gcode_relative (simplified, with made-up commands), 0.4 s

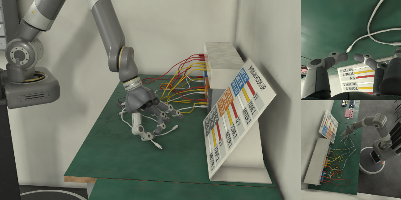R 381 -460 38, 26 -38 -89, 89 46 6, 15, tips 0 -20 158, 30 125 156, 0 18 161, -30 125 156. Base. Camera -120 -1391 560, 43 83 -35, 89 -46 0

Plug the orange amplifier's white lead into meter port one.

G91 G1 X0.9 Y-0.8 Z1.2 A0.7 B0.1 C-4.8 S14.8
